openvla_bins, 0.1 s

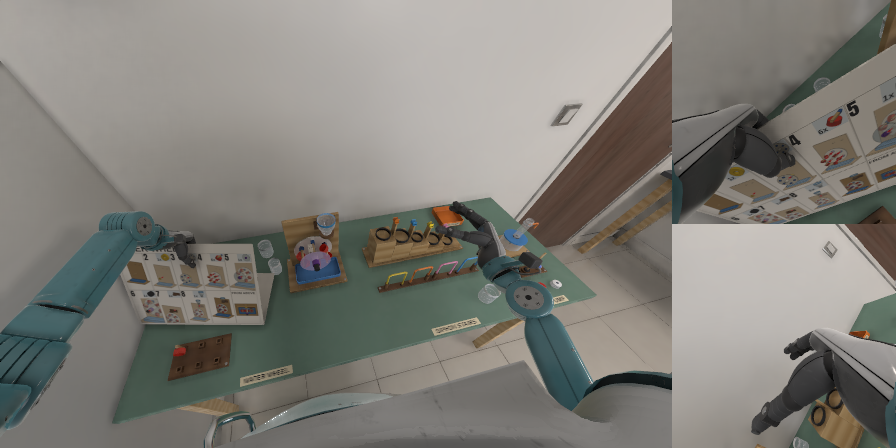R 276 -16 546, -77 -51 38, 62 -50 60, 96, tips 15 -12 123, 21 106 124, 4 106 125. L -427 115 674, 12 84 53, 16 51 -85, 0, tips 12 -39 123, 21 -49 125, 1 -52 125. Base. Head -12 47. Camera 1566, 0 -69 -73

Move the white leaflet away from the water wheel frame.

128 128 128 128 128 128 255 128 128 128 128 128 128 128 128 128 127 127 131 128 128 128 0 128 128 128 128 128 128 128 128 128 128 128 128 128 128
